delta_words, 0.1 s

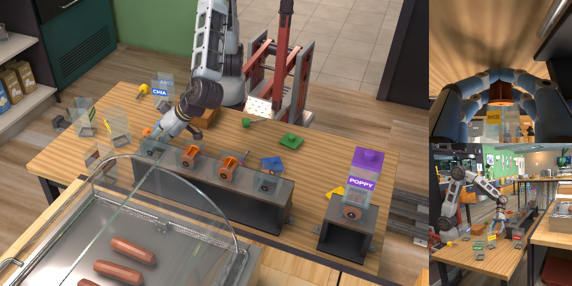R -188 824 981, -61 77 19, -30 0 -96, 0, tips 18 -7 143, 18 5 141, -18 18 146, -18 -18 146. Base. Camera 865, -1 65 76, 100 1 0

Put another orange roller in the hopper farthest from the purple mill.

R up 42 tipnear 3 cw 2 open 16t500491503i500512505m500496499r500504499
